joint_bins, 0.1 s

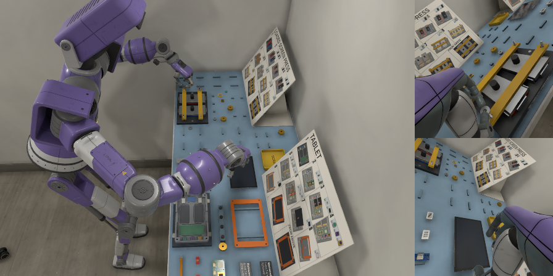R joints 87 47 -74 87 90 -54 -27, 551 -146 123, 0 0 -100, 51 86 0, 36, tips 15 11 112, 15 82 114, 6 43 74, -10 40 66. L joints -7 44 30 110 71 -66 -32, 351 412 53, 1 -3 -100, -92 40 -2, 5, tips 18 -32 107, 19 -59 109, 6 -45 64, -10 -42 58. Torso joints 476. Base. Camera 429 -907 1112, 2 68 -74, 100 -2 0

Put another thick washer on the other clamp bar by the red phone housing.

128 128 128 128 128 128 128 96 128 128 128 128 128 128 128 128 128 128 128 128 129 130 126 126 128 127 130 0 128 128 128 128 128 128 128 128 128 128 128 128 128 128 128 128
